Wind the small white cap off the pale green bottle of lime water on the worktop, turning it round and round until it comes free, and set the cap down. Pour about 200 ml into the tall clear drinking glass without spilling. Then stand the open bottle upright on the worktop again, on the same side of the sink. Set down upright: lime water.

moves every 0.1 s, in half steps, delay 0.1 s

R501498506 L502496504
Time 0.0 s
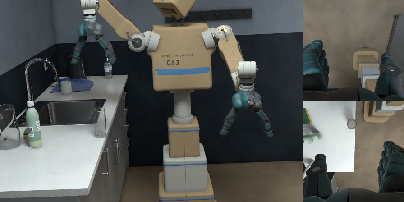C516 R424584736500600500600500501156t500404681i543593684m514593684r486593684l457593684e415512820 L594658666500600500400500500156t500597680i543407683m514407683r486407683l457407683e605620745

hold
R504500505500500497500
R505506506499502494500
R507512508500502490500
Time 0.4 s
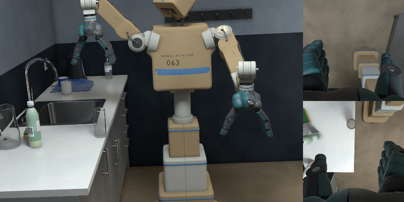C516 R424585736502600500600498500156t500404681i543593684m514593684r486593684l457593684e414513820 L594658666500600500400500500156t500597680i543407683m514407683r486407683l457407683e605620745

R507518508501502486500
R508524509502504481500
R510530510502506477500
R513534510503506472500
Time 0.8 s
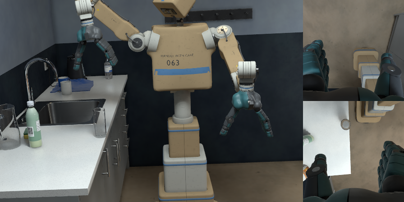C516 R426591736515599501599485497156t500404681i543593684m514593684r486593684l457593684e406521819 L594658666500600500400500500156t500597680i543407683m514407683r486407683l457407683e605620744

R517538510503506470500
R520540513504506468500
R522540514504506465500
R525542516505508464500
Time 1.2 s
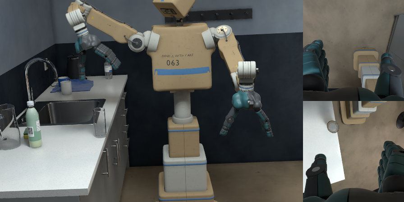C516 R430600737539592503592461492156t500404681i543593684m514593684r486593684l457593684e397535818 L594658666500600500400500500156t500597680i543407683m514407683r486407683l457407683e605620745

R530542517504508461500
R530542520506508459500e466582502
R532540521506508459500e466594505
R534538521507508458500
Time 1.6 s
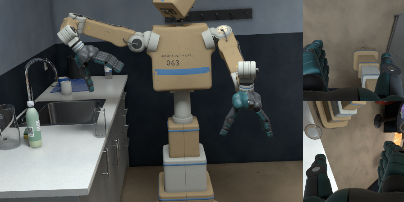C516 R437609737565576504575436484156t500404681i543593684m514593684r486593684l457593684e389552818 L594658666501600500400501500156t500597680i543407683m514407683r486407683l457407683e605621745

R536532522507508458500
R537530520506508459500
R538526516506508459500
R538522513506508459500
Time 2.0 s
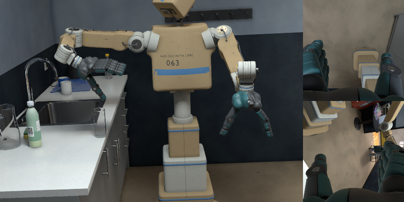C516 R444616740586551503551417476156t500404681i543593684m514593684r486593684l457593684e385573821 L594658666500600500400500500156t500597680i543407683m514407683r486407683l457407683e605621745

R535520514504506461500
R533516512505506464500
R530514510505506466500
R527512508506504469500
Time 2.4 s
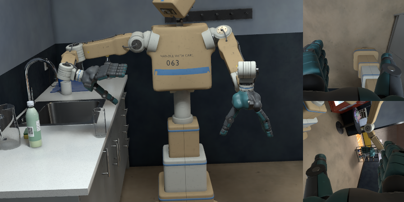C516 R451620741597525501524408470156t500404681i543593684m514593684r486593684l457593684e386594824 L594658666500600500400500500156t500597680i543407683m514407683r486407683l457407683e605620744

R525510506503504472500
R522506507504504475500
R518504506503504480500
R514502505502502484500
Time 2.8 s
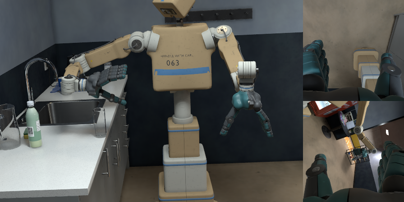C516 R455622742600506499505406467156t500404681i543593684m514593684r486593684l457593684e390609826 L594658666501600500400501500156t500597680i543407683m514407683r486407683l457407683e605620744

R511500506501502488500
R509498504502502491500
hold
hold
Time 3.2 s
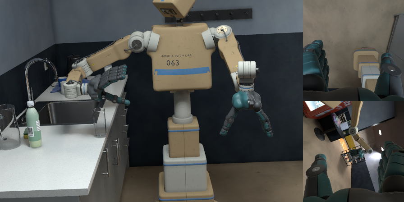C516 R457623742600499498498406465156t500404681i543593684m514593684r486593684l457593684e392614827 L594658666501600500400501500156t500597680i543407683m514407683r486407683l457407683e605620744

hold
hold
hold
R504494505
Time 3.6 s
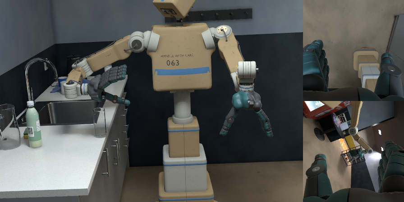C516 R457623742600499498499406465156t500404681i543593684m514593684r486593684l457593684e392613827 L594658666501600500400501500156t500597680i543407683m514407683r486407683l457407683e605620744

R505492506
hold
hold
hold
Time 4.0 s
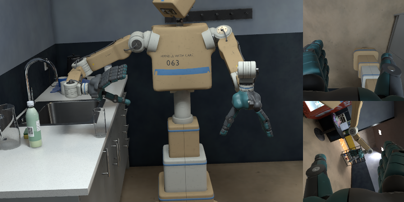C516 R457622742600499498499406465156t500404681i543593684m514593684r486593684l457593684e392613827 L594658666501600500400501500156t500597680i543407683m514407683r486407683l457407683e605620744

R492490501501502496500t500505500i500495500m500495500r500495500l500495500
R480482500502506491500t500510500i500490500m500490500r500490500l500490500
R464470501506512482500t500511500i500489500m500489500r500489500l500489500
R450462503512516471500t500510499i500489499m500489499r500489499l500489499
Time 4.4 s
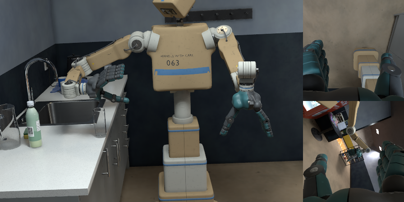C516 R453619741599492493490407463147t500412681i543584684m514584684r486584684l457584684e391610829 L594658666500600500400500500156t500597680i543407683m514407683r486407683l457407683e605620744

R432460507520520460500t500509499i500489500m500489500r500489500l500489500
R420462510528522453500t500510499i500489500m500489500r500489500l500489500
R411472516533522452500t500510499i500488500m500488500r500488500l500488500
R406484522536522452500t500511500i500489500m500489500r500489500l500489500
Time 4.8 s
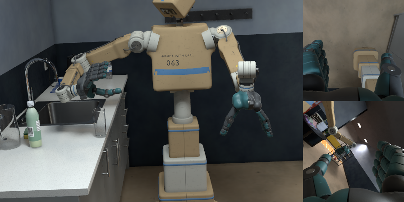C516 R435612742591467474458424450123t500422681i543571684m514571684r486571684l457571684e390606838 L594658666500600500400500500156t500597680i543407683m514407683r486407683l457407683e605620744

R404500528537524450500t500511500i500496500m500496500r500496500l500496500
R402514534538526453500t500504500i500495500m500495500r500495500l500495500
R401526538537526458500t500504500i500497500m500497500r500497500l500497500
R405536544533528462500i500499500m500499500r500499500l500499500
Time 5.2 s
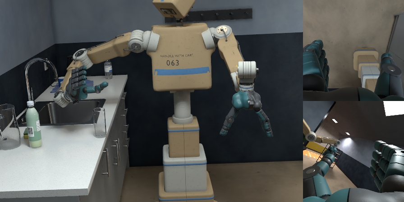C516 R413615747570452447428459444109t500430681i543565684m514565684r486565684l457565684e391602850 L594658667500600500400500500156t500597680i543407683m514407683r486407683l457407683e605620744

R408546546531530468500t500512500i500496500m500496500r500496500l500496500
R412552547530530473500t500503500i500499500m500499500r500499500l500499500
R417554548531530478500t500507500i500496500m500496500r500496500l500496500
R420560547530532483500t500498500i500501500m500501500r500501500l500501500
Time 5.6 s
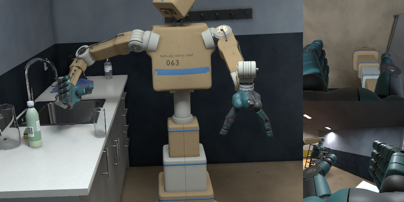C516 R393626755546457422412487455101t500436681i543562684m514562684r486562684l457562684e394599861 L594658666500600500400500500156t500597680i543407683m514407683r486407683l457407683e605620744

R422562541527534488500i500501500m500501500r500501500l500501500
R423566532526536492500
R422568524526536495500
R424568515527536498500
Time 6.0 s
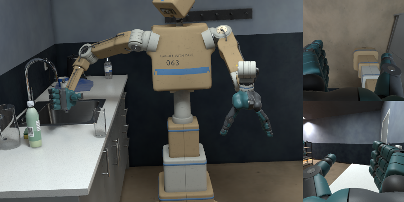C516 R375641761522471407403500477103t500434681i543563684m514563684r486563684l457563684e397599868 L594658667500600500400500500156t500597680i543407683m514407683r486407683l457407683e605620744

R423566502526538499500
R424564491523536502500
R428560479523534502500
R434554471522532501500
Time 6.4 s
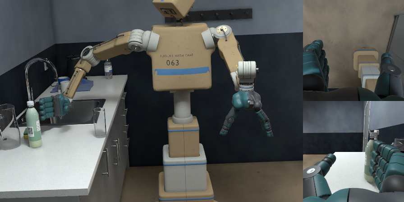C516 R358656759497488401400501503103t500434681i543563684m514563684r486563684l457563684e399604868 L594658666500600500400500500156t500597680i543407683m514407683r486407683l457407683e605620744

R449546472517528500500
R460538477514522501500 L503498502
R475524484510516500500
R487512490508510499500
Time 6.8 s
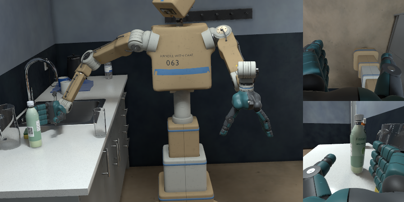C516 R348665753481498402402500519103t500434681i543563684m514563684r486563684l457563684e399610865 L594658666501600500400501500156t500597680i543407683m514407683r486407683l457407683e605620744

R495504496
R500498500
hold
hold
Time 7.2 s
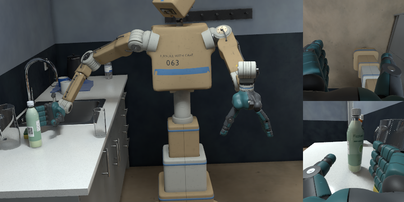C516 R347667752479500402402500521103t500434681i543563684m514563684r486563684l457563684e399609865 L594658666501600500400501500156t500597680i543407683m514407683r486407683l457407683e605620744

hold
hold
R504494501
hold
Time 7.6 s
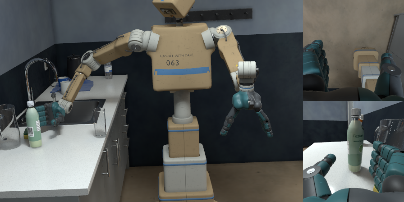C516 R347667752479500402402500521103t500434681i543563684m514563684r486563684l457563684e399609865 L594658666501600500400501500156t500597680i543407683m514407683r486407683l457407683e605620744

hold
hold
R499494492500498500500
R496494479500496500500
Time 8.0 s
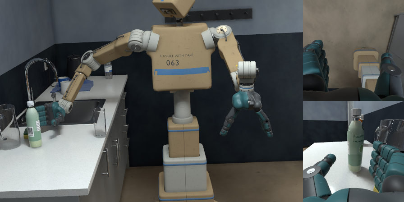C516 R347666751479500402402500521103t500434681i543563684m514563684r486563684l457563684e399609864 L594658666501600500400501500156t500597680i543407683m514407683r486407683l457407683e605620744

R493494462500492500500
R490496450500490500500
R490496440500488500500
R491496438500486500500
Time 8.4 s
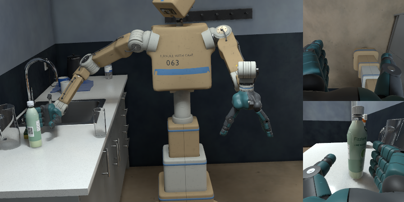C516 R345666741487500401401500513103t500434681i543563684m514563684r486563684l457563684e398615856 L594658666501600500400501500156t500597680i543407683m514407683r486407683l457407683e605620744

R497496438500486500500
R503498440502488501500
R506498445502488501500
R507496450500488500500
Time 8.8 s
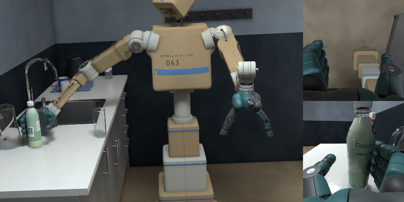C516 R344666727498499400400500502103t500434681i543563684m514563684r486563684l457563684e398622842 L594658666501600500400501500156t500597680i543407683m514407683r486407683l457407683e605620744

R504498458501490498500
R502500467503494500500
R499500474502496501500
R497498480500496500500
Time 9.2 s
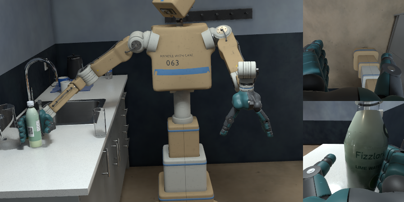C516 R344667719503500400400500497103t500434681i543563684m514563684r486563684l457563684e398626832 L594658666501600500400501500156t500597680i543407683m514407683r486407683l457407683e605620744

R498498486
R502498491
hold
R503494502
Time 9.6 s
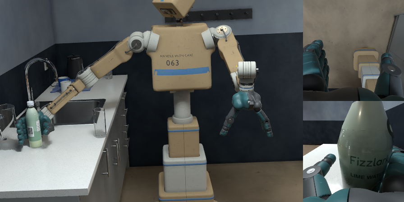C516 R344668716505500400400500495103t500434681i543563684m514563684r486563684l457563684e399627827 L594658666501600500400501500156t500597680i543407683m514407683r486407683l457407683e605620744

hold
R503494502
Rt500500499i500489500m500489500r500489500l500489500
Ri500481500m500481500r500481500l500481500
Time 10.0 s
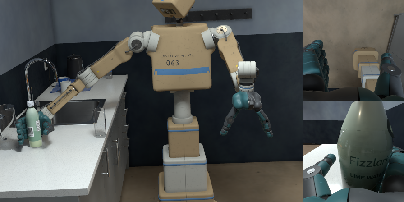C516 R344668716504500400400500496102t500434681i543562684m514562684r486562684l457562684e399627827 L594658666501600500400501500156t500597680i543407683m514407683r486407683l457407683e605620744

Ri500481500m500481500r500481500l500481500
Ri500481498m500481498r500481498l500481498
Ri500481497m500481497r500481497l500481497
Ri500482497m500482497r500482497l500482497
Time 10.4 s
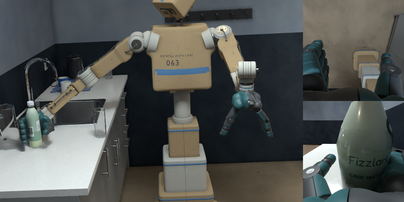C516 R344668716505500400400500495078t500434680i543538682m514538682r486538682l457538682e399627827 L594658666501600500400501500156t500597680i543407683m514407683r486407683l457407683e605620744

Ri500482496m500482496r500482496l500482496
Rt500500501i500482495m500482495r500482495l500482495
Ri500483494m500483494r500483494l500483494
Ri500483493m500483493r500483493l500483493
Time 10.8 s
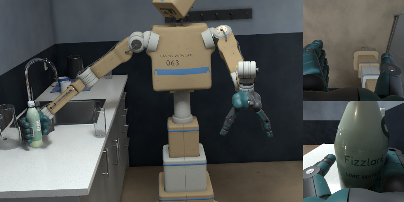C516 R344668716505500400400500495057t500434680i543517677m514517677r486517677l457517677e399627827 L594658666501600500400501500156t500597680i543407683m514407683r486407683l457407683e605620744

Ri500484492m500484492r500484492l500484492
Ri500484492m500484492r500484492l500484492
Ri500485491m500485491r500485491l500485491
Ri500485490m500485490r500485490l500485490
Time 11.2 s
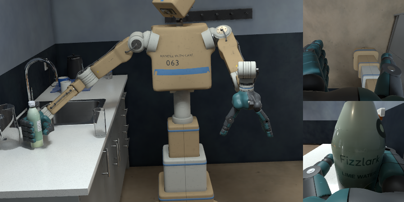C516 R344668716505500400400500495038t500434681i543498668m514498668r486498668l457498668e399627827 L594658666501600500400501500156t500597680i543407683m514407683r486407683l457407683e605620744

Ri500486489m500486489r500486489l500486489
Ri500487489m500487489r500487489l500487489
Ri500487488m500487488r500487488l500487488
Ri500488488m500488488r500488488l500488488
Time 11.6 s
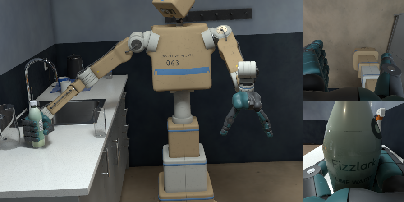C516 R344668716505500400400500495022t500434681i543482656m514482656r486482656l457482656e399627827 L594658666501600500400501500156t500597680i543407683m514407683r486407683l457407683e605620744

R503494502i500489487m500489487r500489487l500489487
R500494500i500490487m500490487r500490487l500490487
R498494499t500501499i500490486m500490486r500490486l500490486
R497496498i500492487m500492487r500492487l500492487
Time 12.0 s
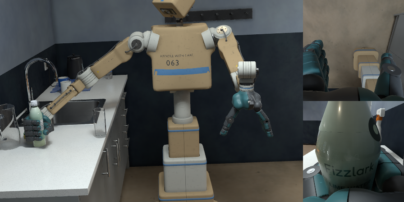C516 R343668716504500400400500496013t500434681i543473645m514473645r486473645l457473645e399627825 L594658666501600500400501500156t500597680i543407683m514407683r486407683l457407683e605620744

hold
R500496500t500502499
R500496500
R502494501499498502500
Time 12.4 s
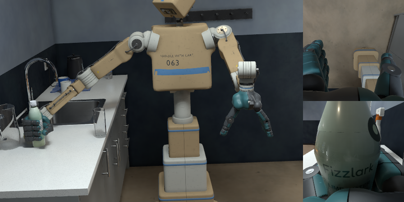C516 R342668715504500400400500496012t500434679i543472643m514472643r486472643l457472643e399627823 L594658666501600500400501500156t500597680i543407683m514407683r486407683l457407683e605620744

hold
hold
hold
R504482501 Lt500499500i500501500m500501500r500501500l500501500
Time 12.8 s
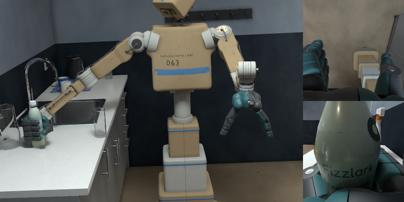C516 R342668715505500400400500495012t500435679i543472643m514472643r486472643l457472643e399627823 L594658666501600500400501500156t500597680i543407683m514407683r486407683l457407683e605620744

R507466498 Lt500493500i500507500m500507500r500507500l500507500
R520442487497496500500 Lt500488500i500512500m500512500r500512500l500512500
R536428475498490499500 Lt500488500i500512500m500512500r500512500l500512500
R558420463500484497500 Lt500490500i500511500m500511500r500511500l500511500
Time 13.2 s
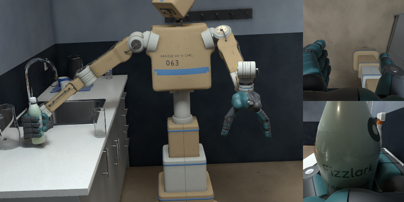C516 R346659711508498400400500492012t500435679i543472643m514472643r486472643l457472643e396623828 L594658666501600500400501500144t500587681i543417684m514417684r486417684l457417684e605620744

R572420454498478496500 Lt500490499i500511500m500511500r500511500l500511500
R582422447498472496500 Lt500490500i500511500m500511500r500511500l500511500
R585428444498468499500 Lt500490500i500511500m500511500r500511500l500511500
R584432438500466503500 Lt500490500i500511500m500511500r500511500l500511500
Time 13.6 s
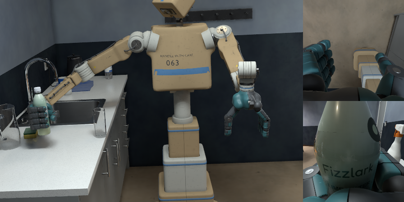C516 R363644700527496404404502473012t500435679i543472643m514472643r486472643l457472643e394617826 L594658666500600500400500500121t500577681i543430684m514430684r486430684l457430684e605620744

R582436434500468507500 Lt500490500i500511500m500511500r500511500l500511500
R575442424499472512500 Lt500490500i500511500m500511500r500511500l500511500
R568452416498478516500 Lt500490500i500511500m500511500r500511500l500511500
R564464405498484516500 Lt500490500i500511500m500511500r500511500l500511500
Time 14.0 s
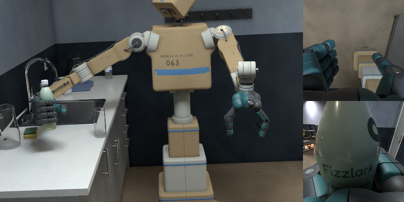C516 R379633684546497411411494454012t500435679i543472643m514472643r486472643l457472643e395617811 L594658666501600500400501500098t500567681i543443684m514443684r486443684l457443684e605621745

R564472401498488513500 L502496504500502500500t500490500i500511500m500511500r500511500l500511500
R570478403497492508500 L498494503499510502500t500490500i500512500m500512500r500512500l500512500
R577484408498494503500 L492490501499522502500t500490500i500512500m500512500r500512500l500512500
R586488412499494502500 L484484498499540502500t500490500i500512500m500512500r500512500l500512500
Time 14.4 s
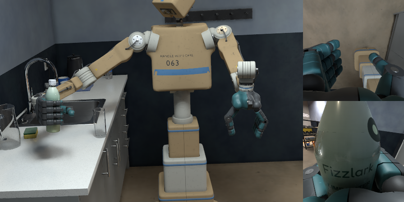C516 R393630663553496415416487448012t500435679i543472643m514472643r486472643l457472643e403620790 L593658666500600499400500508075t500557681i543456684m514456684r486456684l457456684e605621745

R592486417498492499500 L475478494499556502500t500489500i500506500m500506500r500506500l500506500
R599488424500492497500 L467474490497570500500t500489500i500505500m500505500r500505500l500505500
R604492431500494497500 L463472490494580501500t500488499
R607494438500494497500 L460470490494586501500t500498499i500503499m500503499r500503499l500503499
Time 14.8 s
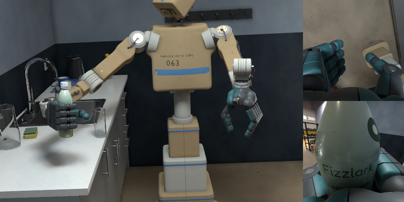C516 R414629645558492419419488443012t500435679i543472643m514472643r486472643l457472643e415622773 L586653663499600498417501555057t500546681i543463684m514463684r486463684l457463684e601617742

R611494446500492497500 L462468491494586501500t500488497i500507498m500507498r500507498l500507498
R614494451500492497500 L460468493496586499500t500496500i500501500m500501500r500501500l500501500
R616496455501494498500 L462470494496586499500t500495500
R617498460500494500500 L462468494494586498500t500493499i500501500m500501500r500501500l500501500
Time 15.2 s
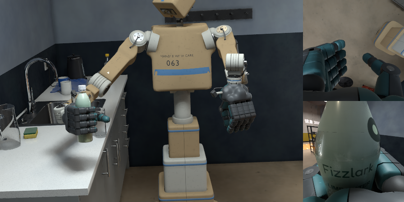C516 R438629633562489423422490439012t500435679i543472643m514472643r486472643l457472643e427624763 L577647660497600496468503595048t500540680i543466683m514466683r486466683l457466683e595613740

R620502467500494500500 L462468494494586498500t500499500i500499500m500499500r500499500l500499500
R622508474501494498500 L461468496494586498500i500499500m500499500r500499500l500499500
R621512478500496500500 L460468497492586497500
R622516484500496500500 L461468498492584497500t500501501
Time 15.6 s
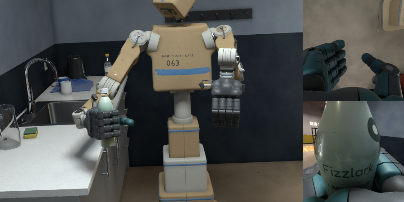C516 R463632626565486426424490435012t500435679i543472643m514472643r486472643l457472643e440627757 L568641658496600493532507595046t500538680i543465683m514465683r486465683l457465683e590608738

R623520490 L461468498492584497500
R624522495502498501500 L461468498492586497500
R622524501500500503500 L462470501492586494500
R618532509 L460468503492586494500
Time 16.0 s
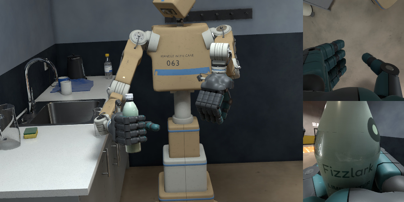C516 R489638623566485427425490434012t500435679i543472643m514472643r486472643l457472643e453632755 L559635656495599491582509556047t500539680i543465683m514465683r486465683l457465683e585603736

R614540515502504504500 L460468503492586494500
R607550520501506506500 L460468503490584493500
R602554527502508507500 L462468504490584493500
R599556532502510507500 L461468506490586493500
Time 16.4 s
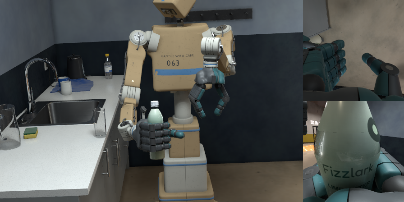C516 R512649626564487424423487438012t500435679i543472643m514472643r486472643l457472643e467640760 L550629656494599489600505495047t500539680i543465683m514465683r486465683l457465683e579598736

R595548534504510505500 L462468507492586491500
R584538531504508505500 L462470507492586491500
R568528529504506505500 L462468507490586490500
R548518523504506505500 L463470510490584490500
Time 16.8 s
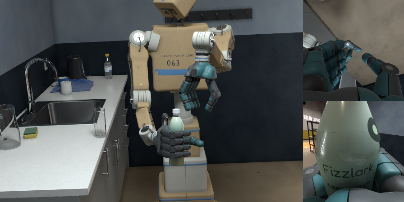C516 R530659632559489420419485443012t500435679i543472643m514472643r486472643l457472643e479647767 L542623656494599487576497435047t500539680i543465683m514465683r486465683l457465683e574593735

R531510516 L460468510490584490500
R516498509 L462470511491584488500
R504496505 L462470511491584488500
L466474512491576488500
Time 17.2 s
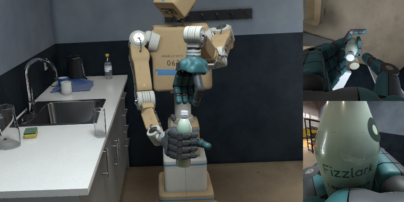C516 R534661634557490419418485444012t500435679i543472643m514472643r486472643l457472643e482648769 L533617657494599486522487403047t500539680i543465683m514465683r486465683l457465683e569588736

L474476511492562491500
L483482510495546494500
R504492505503500502500 L491488508497528498500
L497494508498514499500
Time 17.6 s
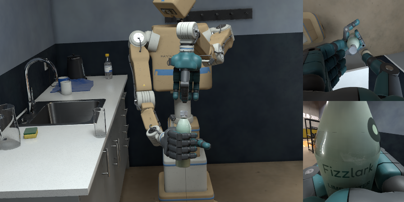C516 R533661634558490419418485444012t500435679i543472643m514472643r486472643l457472643e482648769 L528613658493598484485483403047t500539680i543465683m514465683r486465683l457465683e566585736

hold
hold
hold
L504506505t500499500
